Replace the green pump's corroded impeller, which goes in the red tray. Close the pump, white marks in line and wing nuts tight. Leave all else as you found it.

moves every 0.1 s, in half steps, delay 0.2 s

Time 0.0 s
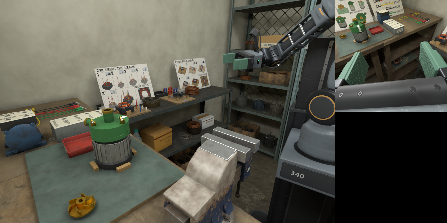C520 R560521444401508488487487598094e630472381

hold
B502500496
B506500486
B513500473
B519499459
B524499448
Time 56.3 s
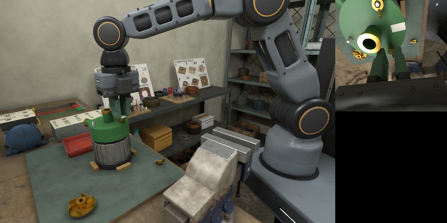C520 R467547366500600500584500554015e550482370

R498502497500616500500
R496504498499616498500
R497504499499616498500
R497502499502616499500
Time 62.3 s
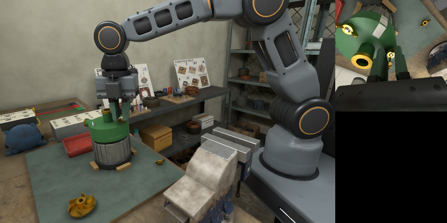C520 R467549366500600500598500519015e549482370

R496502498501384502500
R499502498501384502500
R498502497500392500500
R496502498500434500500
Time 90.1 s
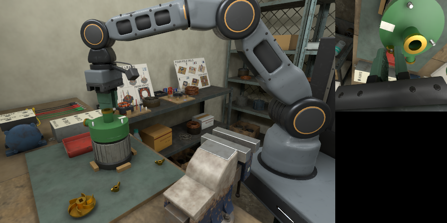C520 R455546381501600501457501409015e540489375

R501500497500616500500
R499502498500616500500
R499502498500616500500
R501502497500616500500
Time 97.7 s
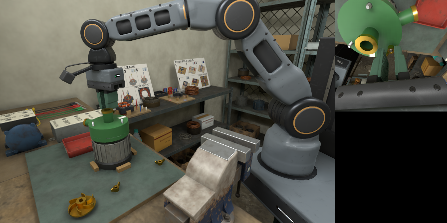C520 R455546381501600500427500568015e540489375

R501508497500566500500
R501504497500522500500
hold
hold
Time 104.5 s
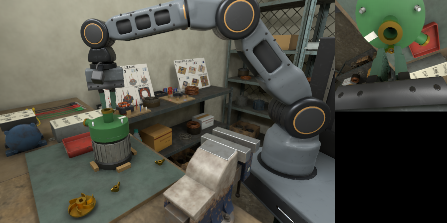C520 R455546381500600500403500476015e540489375

R501500497500616500500
R501504497500614500500
R501508497500616500500
R499512498500600500495
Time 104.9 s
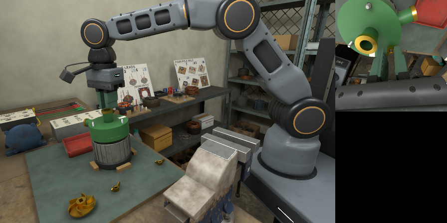C520 R455546381500600500420500560015e540488375

R499512498500520500500
R501508497500434500495
R501504497500396500500
R501502497500390500500
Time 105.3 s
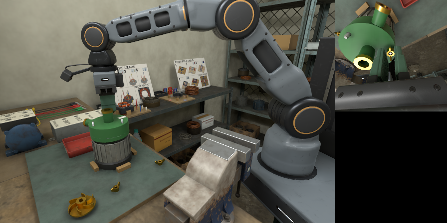C520 R455548381500600500457500590015e540489375

R499502498500390500497
R499500498500390500500
R501500497501388502497
R499500496501388502500
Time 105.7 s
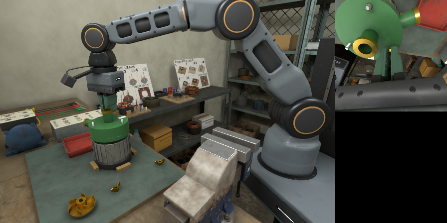C520 R455549381501600500408501539004e539489375

R499500496500388500500
R502500496502388499500
R502500496500388500500
R502498496500388500504
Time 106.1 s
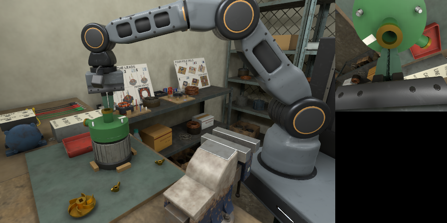C520 R455548381500600500410500456002e539489375

R501498497501390502500
R501498497502398499500
R501498497502436499500
R501500497500478500500
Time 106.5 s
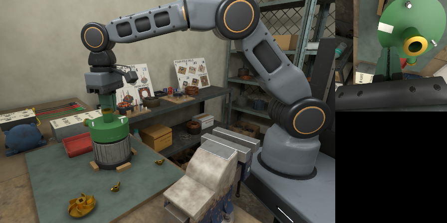C520 R455548381500600500474500403002e540489374

hold
R502500499500500500500
hold
hold
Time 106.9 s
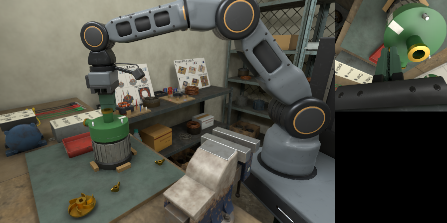C520 R455548381500600501503501400002e539489374

R501482497500498500500
R503462493499492503500
R513452477500478514500
R524454457503464529500
R535474441505454544500
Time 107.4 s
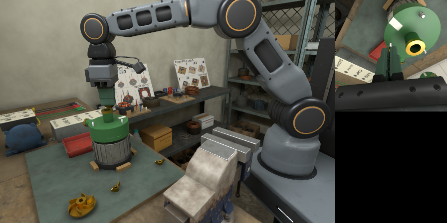C520 R456541379496600500511501401002e543486374

R541500427508446555500
R546526421517434551500
R551552421528424539500
R547578426535418513500
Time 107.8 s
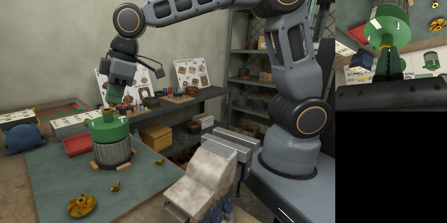C520 R463538366464593498542515411002e562476371

R540598437539418486500
R536610450534420461500
R537612461526424442500
R525602476518438445500
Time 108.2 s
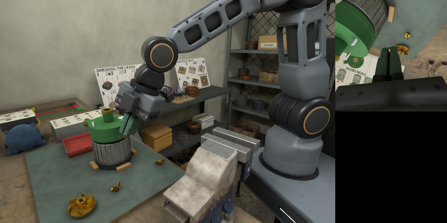C520 R474556351463593497585533459002e570474368

R513590487509452460500
R506566494504472478500
R502544499502488492500
R500524500
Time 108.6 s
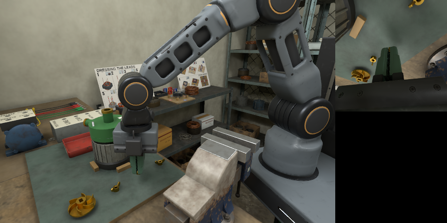C520 R480577346499600500600501502002e551481363

hold
hold
R499502498500500500515
hold
hold
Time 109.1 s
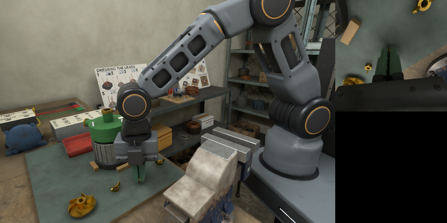C520 R480581346500600501600500505002e548484362

hold
hold
hold
hold
hold
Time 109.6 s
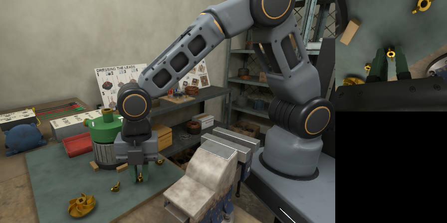C520 R480581346500600501600500505017e548484362

hold
hold
R494504499
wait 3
R497482499499496503500
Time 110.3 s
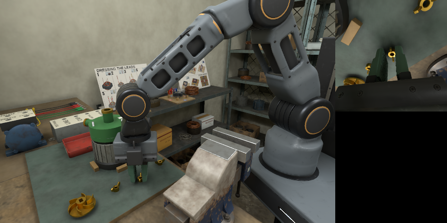C520 R480581347500600501600500505017e547484362

R496458501500488507529
R489432502499470532500
R482414505500452555500
R476398514509436564500
